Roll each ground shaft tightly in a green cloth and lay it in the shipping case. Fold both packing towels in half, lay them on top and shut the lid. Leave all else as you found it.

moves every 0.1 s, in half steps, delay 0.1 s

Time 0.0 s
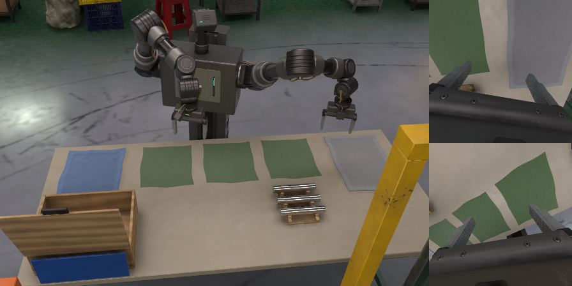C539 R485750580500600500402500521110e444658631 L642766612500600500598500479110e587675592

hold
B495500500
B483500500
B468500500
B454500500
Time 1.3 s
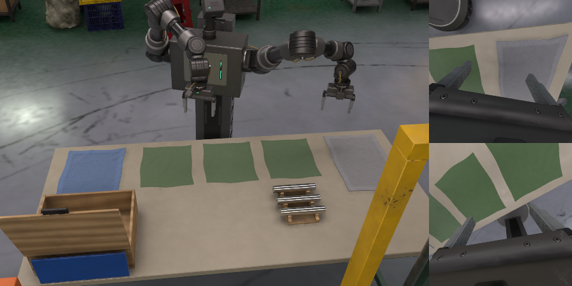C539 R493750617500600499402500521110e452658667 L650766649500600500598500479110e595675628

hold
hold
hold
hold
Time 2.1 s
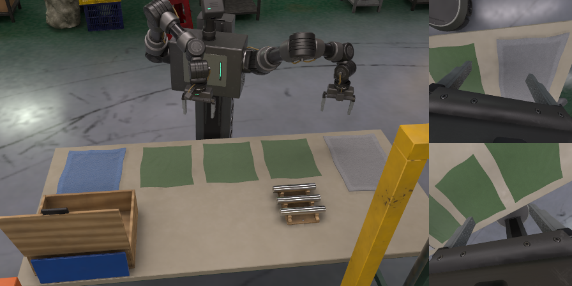C539 R493750615500600500402500521110e452658667 L650766648500600500598500479110e595675628

hold
L502500499
L509504499501502497500
L520506502502504492500
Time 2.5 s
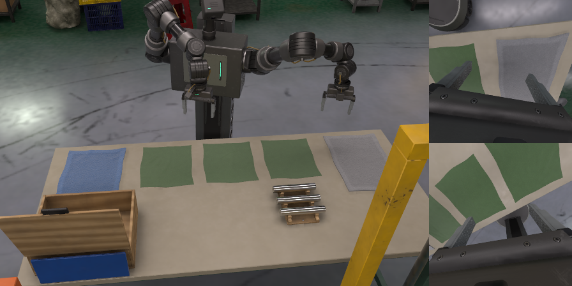C539 R493750616500600500402500521110e452658667 L650766648500600500598500479110e595675628

L530510502504508488500e503528482
L542512502505510485500e505538475
L550514501504512481500e508548471
L563514502507516477500e511554469
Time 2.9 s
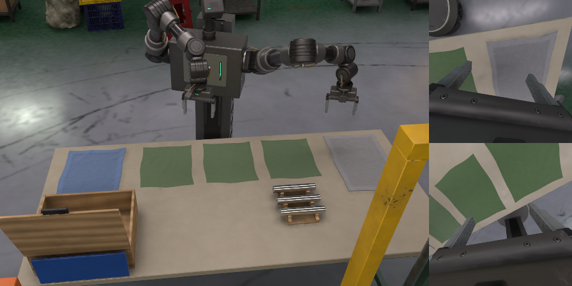C539 R493750616500600500402500521110e452658667 L657769648509600503596492473110e596680625

L571516504509520473500e513564468
L580514506512524471500e513570468
L584512506513526468500e516582469
L591508506515530467500e519590471
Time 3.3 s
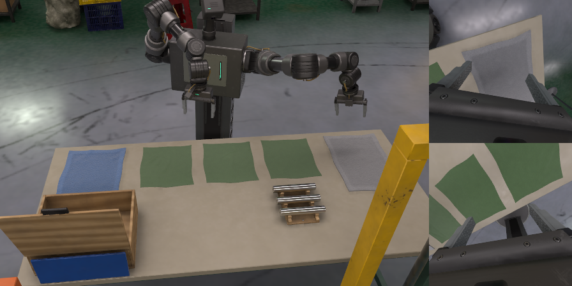C539 R493750616500600500402500521110e452658667 L672772649527596507588478459110e598692618

L596506505518536465500e523600476
L599502503521540465500e523604480
L600496500524544463500e525612487
L599492499527548464500e528610496
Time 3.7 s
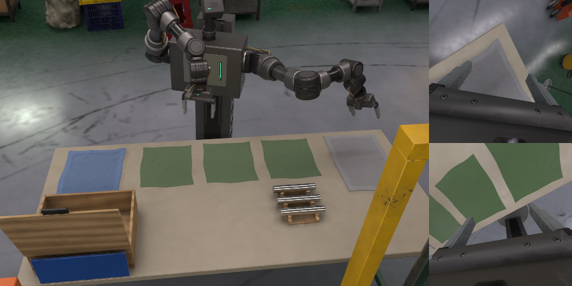C539 R493750616500600500402500521110e452658667 L691773650550586509568467435110e603711614

L595490496530550465500e533616503
L587488492532552468500e533612515
Re500498500 L582486488534556468500e537614524
L575486483537558472500e541610535
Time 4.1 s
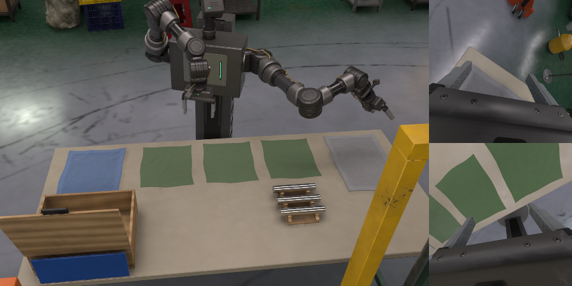C539 R493750616500600500402500521110e452657667 L709771649571571504533471410110e609733614

L565488480538558474500e541606542
L556490476540558477500e542592551
L546494475539558480500e540586555
R498500501 L537498476540558484500e540580560
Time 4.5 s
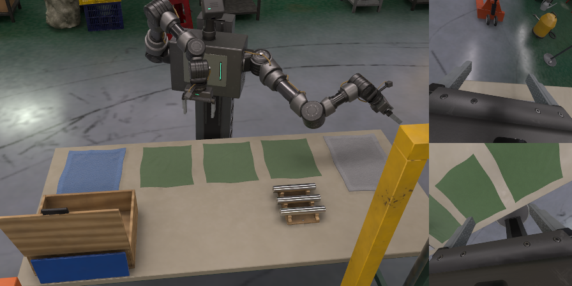C539 R493750616500600500402500521110e452658667 L722769645580559491492495400110e617753622

L528504477539556487500e541570564
L522508479538552490500e539560565
L514510481538550492500e538548563
L509514485536548493500e535542566
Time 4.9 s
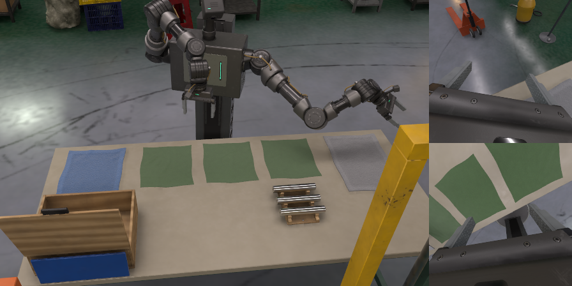C539 R493750616500600500402500521110e452658667 L728770640579557476457524413110e625767635

L502514489533544496500e533532562
L499516491531542499500e532528558
L497514495529538501500e532516553
L496516498524532501500e524514549
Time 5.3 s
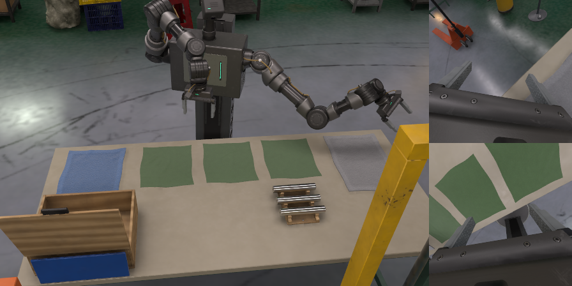C539 R493750616500600500402500521110e452658667 L729773638571562467434542438110e632774647

L494514499523528502500e521510541
L493514500520524502500e518506539
L494510502515520502500e517502530
L494510502511516502500e511502524
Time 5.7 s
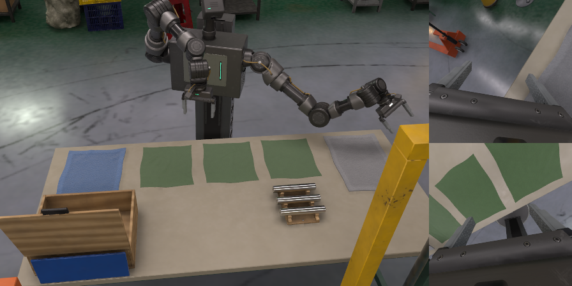C539 R493750616500600500402500521110e452658667 L728776638564568464424550458110e637776656

L494504502508512502500e509498518
L496502500506508501500
L498500501
hold
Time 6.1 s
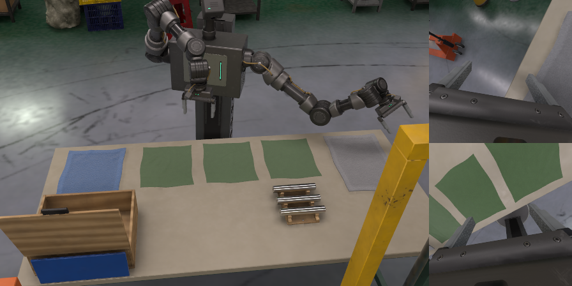C539 R493750616500600500402500521110e452658667 L727777638561571464421551467110e639776660

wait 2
L499500498
L499498491503504498500
L496498479510510496500
L495496465517518494500
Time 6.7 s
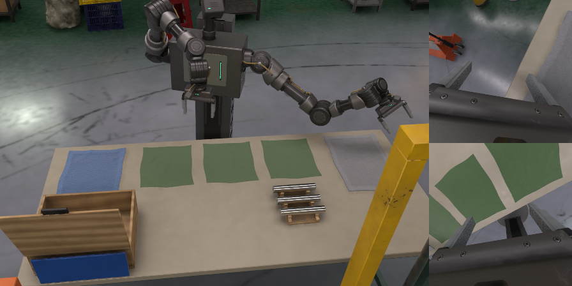C539 R493750616500600500402500521110e452658667 L727777637561571463421551468110e639776660

L492496450524524489500e492502491
L490494435529532486500e489502486
L483494421535538485500e487504480
L477492405540546481500e486500474
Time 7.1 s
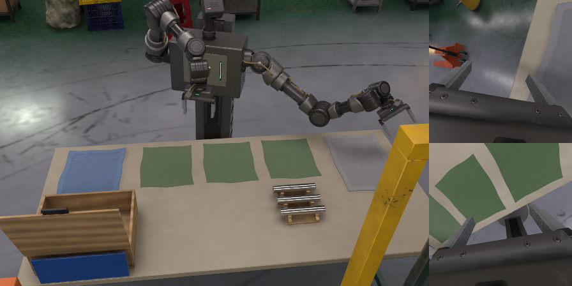C539 R493750616500600500402500521110e452658667 L726776628559573465420560489110e637776657

L469492389543552478500e481500470
L458492375546558475500e478500466
L446492359550566470500e476498463
L432496349552572467500e472498461
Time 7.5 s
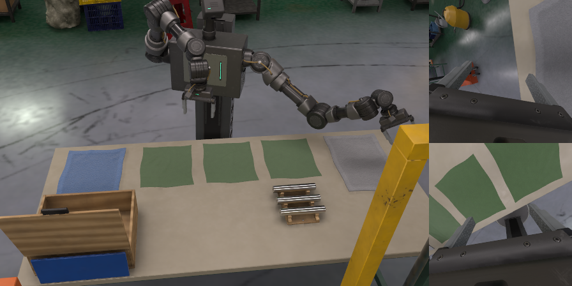C539 R493750616500600500402500521110e452658667 L720775607558575467433567533110e634776652

L415500341554576466500e471496459
L398506337555580463500e468496457
L383512340556582462500e469492458
L377510348553582461500e470486457
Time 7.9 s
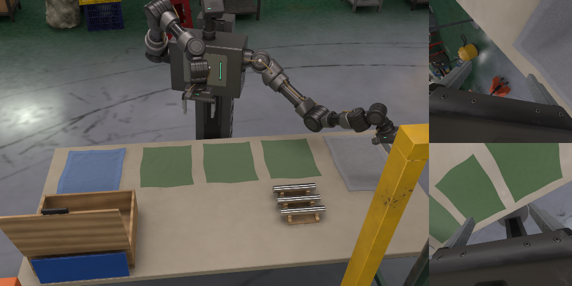C539 R493750616500600500402500521110e452658667 L705775576559574467478554581110e630774644

L376504366552578462500e475476457
L382500386548574464500e480468458
L386500404549572466500e481462460
L394504423549568466500e482460461
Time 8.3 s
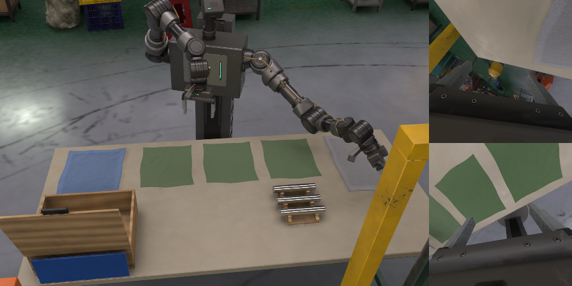C539 R493750616500600500402500521110e452658667 L681776549559572463535519592110e625769636

L403510441549564466500e483464466
L415514459549560466500e485462469
L427514475549554469500e486460471
L441512490546548471500e489460476
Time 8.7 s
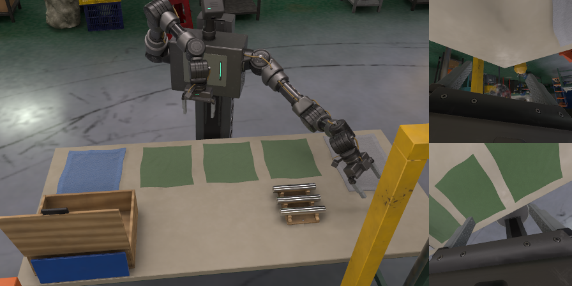C539 R493750616500600500402500521110e452658667 L661779536560571462571476567110e622762629

L455512500544544472500e492462479
L468512509543538475500e490466480
L479508516538532478500e495468484
L485506517535528480500e491470487
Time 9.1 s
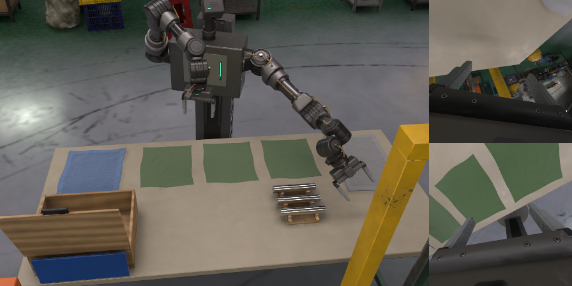C539 R493750616500600500402500521110e452658667 L652781536563570465578446531110e620755625

L493502519531522482500e492474488
L497502518526516486500e494480490
L498500515520512490500e493484493
L500500512515508493500e494488494
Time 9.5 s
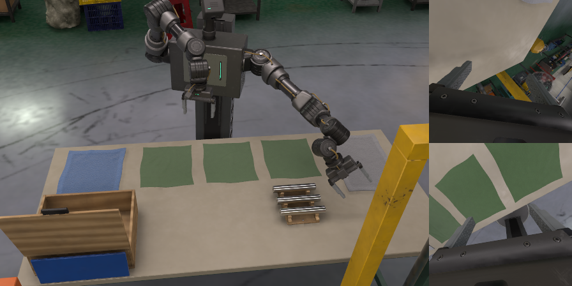C539 R493750616500600500402500521110e452658667 L650782539566569469573432505110e619750623

L500498507510504496500e498492494
L499498503503502498500
hold
hold
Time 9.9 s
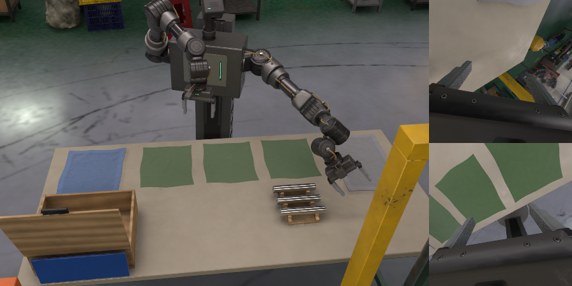C539 R493750616500600500402500521110e452658667 L650782541567568472571429497110e618748622

hold
L499500498
L492498495500504500500
L481496486499508503500
L469496477499514503500e494488494
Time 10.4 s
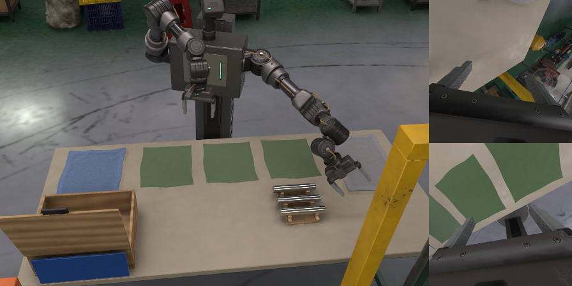C539 R493750616500600500402500521110e452658667 L649782540567568470571429496110e618748622

L453494468499520503500e494480490
L440492462500526504500e488474489
L427490456503532505500e486476485
L414490455504538507500e486470485
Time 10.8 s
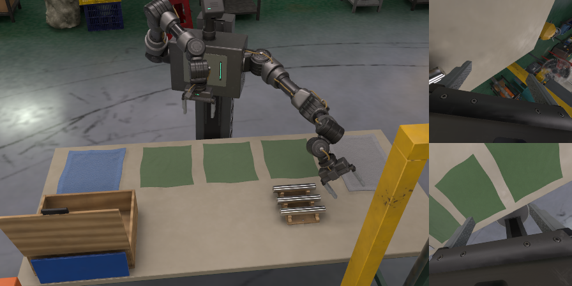C539 R493750616500600500402500521110e452658667 L640781533560570461571431486110e617745620

L407492458506542506500e484466486
L401492464509546506500e487462487
L393494471510548505500e482462487
L392498479515550505500e481454486
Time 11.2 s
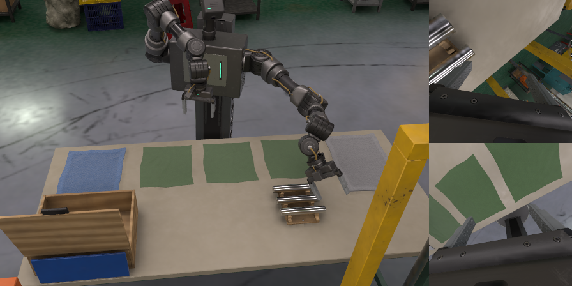C539 R493750616500600500402500521110e452658667 L621779525544574449566435462110e614739617

L395504491518550505500e484452486
L403506505522550505500e484448489
L415512519524548504500e488450496
L427512530528546503500e484446494
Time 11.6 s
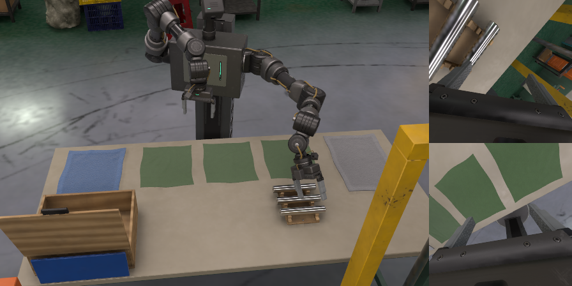C539 R493751616500600500402500521110e452658667 L601781524524582448549443434110e610729615

L443514544530540502500e486444497
L458514553533536503500e489448502
L472512560533532503500e489444502
L486508564533528503500e490446504
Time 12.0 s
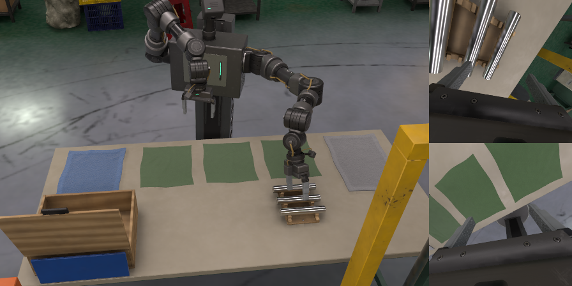C539 R493750616500600500402500521110e452658667 L590783533510592461529460413110e608719614

L497504566533522503500e493452507
L505502568533518503500e493456507
L513498565530514502500e496460509
L515494561527510504500e499462510
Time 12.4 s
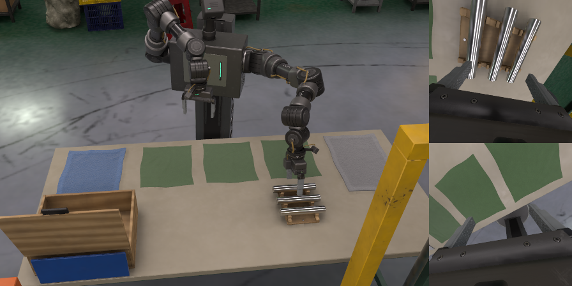C539 R493750616500600500402500521110e452658667 L589784546504598481515480403110e606709616

L516492554524506504500e496468509
L515492545521504503500e495474508
L514492536515502502500e496478505
L510494527511502502500e498484504
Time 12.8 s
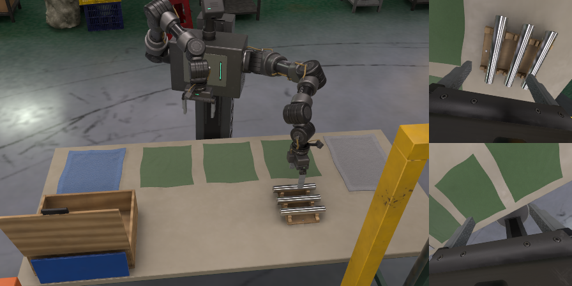C539 R493750616500600500402500521110e452658667 L592783556501600496511496401110e606702618

L506496517507502500500e498490504
L503498508e497496499
hold
hold
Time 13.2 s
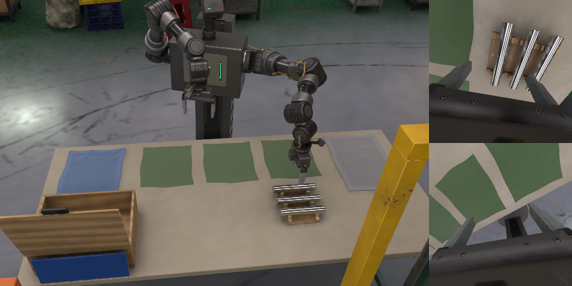C539 R493750616500600500402500521110e452658667 L594782559500600500510500401110e606700619

hold
hold
R496502500500506500500 L501502502500500500460
R488504500500512500500 L500506500500500500460
R479510501500520500500 L500510500500498500460
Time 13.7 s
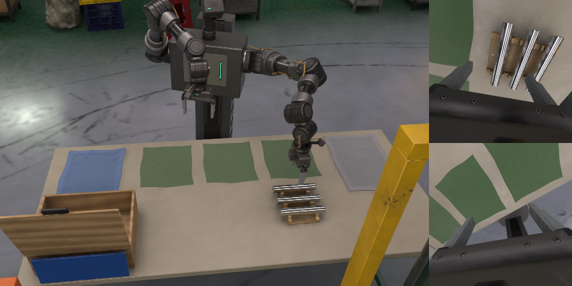C539 R493751616500600500403500524110e451658667 L594782559500600500510500401099e606700618

R472512501500526500500 L498514501500498500460
R466514503500532500500 L498518501
R463516502500536500500 L500522500
R462518503500538500500 L500526500
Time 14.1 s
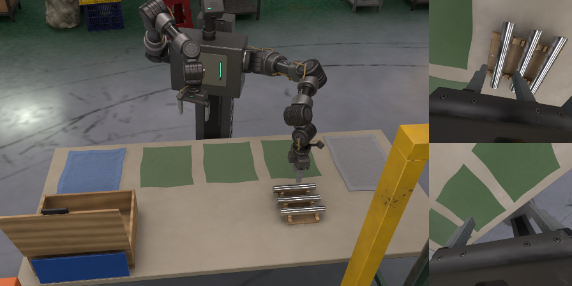C539 R487753616500600500409500542110e447658665 L594785559500600500511500401052e606702618

R462518503500538500500 L500532500
R462518503500538500500 L498536501
R461518501500538500500 L498536501
R462518500500538500500 L498536501
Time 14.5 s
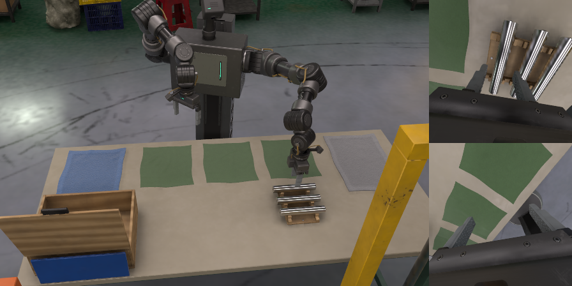C539 R479757616500600500423500564110e440659663 L593792559500600500511500401052e607705617

R461518501500538500500 L498536501e507530496
R463518502500538500500 L498536501
R462518503500538500500 L500532500
R463518502500538500500 L500526500
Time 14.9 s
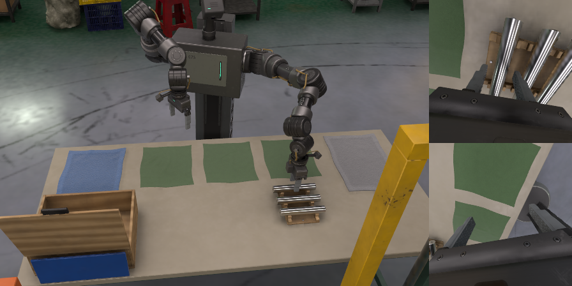C539 R472761617500600500443500582110e432661661 L593799559500600500511500401052e608711616

R462518503500538500500 L500522500
R462518503501538502500e456522487 L500516500501500502500
R462516503501538502500e455522486 L500510500501500502460
R461518501500538500500e459518491 L500504500500500500460
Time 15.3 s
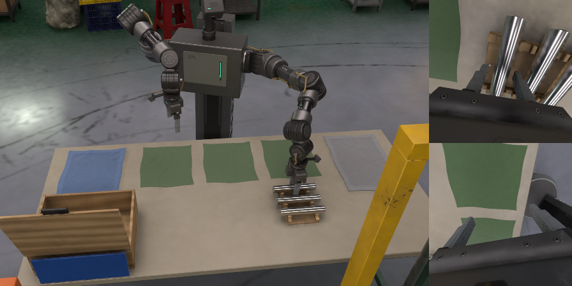C539 R464764617500600500466500594110e425664660 L593803559500600500511500401052e608714616

R461518501500538500500e465512497 L498502501500500500460
R462518503500540500500 L498500501500500500461
R463518502500538500500 L499500503
R466516503500534500500
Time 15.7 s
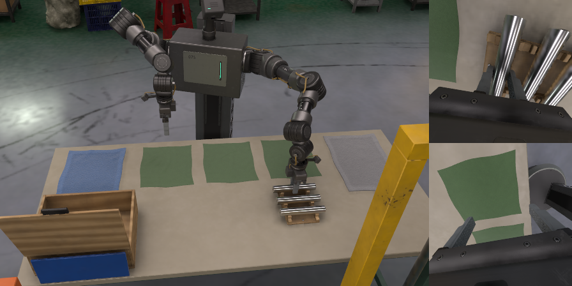C539 R457768617500600500493500600110e417667658 L593804559500600500511500401029e608714615

R468514502500532500500e467518497
R475510502500524500500e470520493
R484508501498516501500e474520493
R491502501498508501500
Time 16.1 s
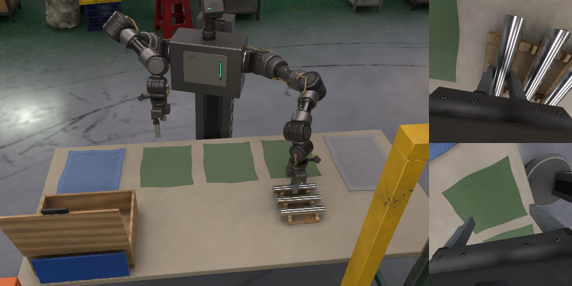C539 R451771617500600500513500599110e410671658 L593804559500600500511500401029e608714615

R497502502
L499500503500500500500
hold
hold
R498500501500504500500 L499492503
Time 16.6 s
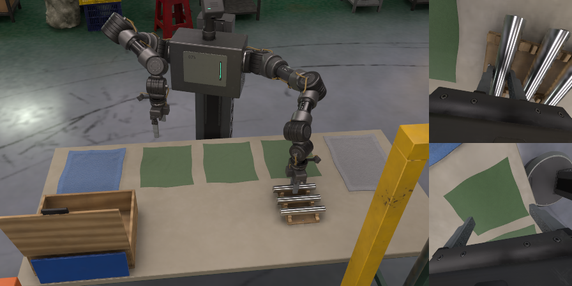C539 R450771617500600500515500599110e409672657 L593804559500600500511500401029e608714615

R496500500500508500497 L499484503
R492502503500512500500 L499470503
R489502505500518500500 L497454502
R485504507500524500500 L489442505
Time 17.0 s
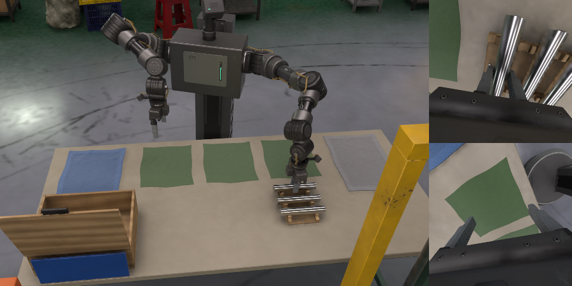C539 R450772617500600500521500598107e408673657 L594802559500600501511501401029e608713616

R483506506500530500494 L475438509
R480508506500534500500 L456452514
R480508506500536500496 L439472520
R478508507500536500500 L431488525
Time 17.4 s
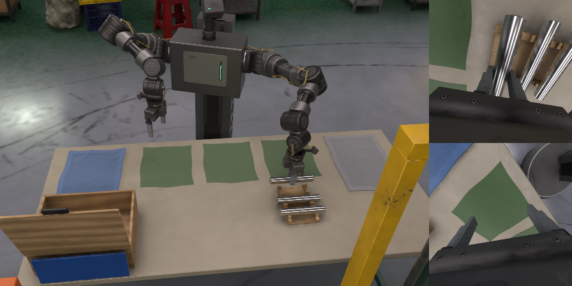C539 R446773618500600500541500591097e405674657 L588793561500600500511500401029e608708617

R477508505500536500497 L429492526
R479508504500536500500 L431494525e481492493
R480508506500538500496 L431492525e479490492
R478508507500538500500 L431492525e475492490
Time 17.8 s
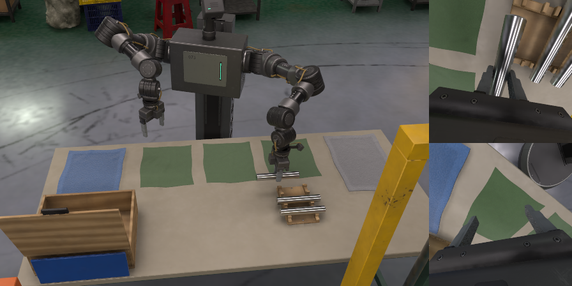C539 R442775619500600500563500578090e401676657 L574793565500600500511500401029e605707616

R478508507500538500497 L429494526e475496490
R480508506500536500500 L429494526e472496489
R480508506500536500496 L431492525e469496489
R480506506500536500500 L430492524e466494488
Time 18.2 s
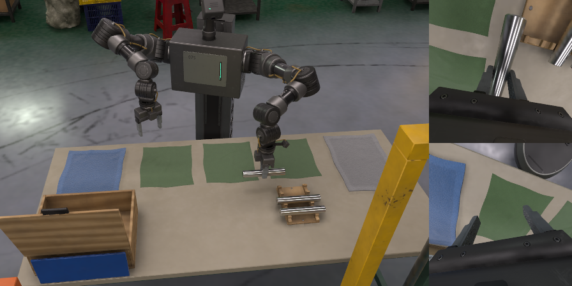C539 R438776619500600501581500559083e397679658 L560793570500600500512500401029e600706614

R480508506500536500497 L431494525e464496488
R482508505500536500500 L431494525e462496489
R482508505500538500496 L431494525e459498488
R483508506498538501500 L429494526e456490490
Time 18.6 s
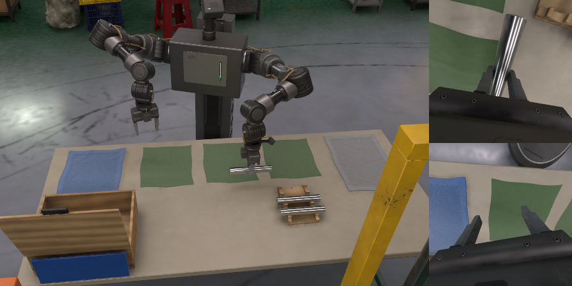C539 R434778620500600501593499536076e394681659 L546793575500600500511500401029e593706611

R483508506498536501497 L431494525e448478493
R485508507500536500500 L431494525e446480494
R484508505500536500496 L431492525e448488493
R484508505500538500500 L431494525e448496493
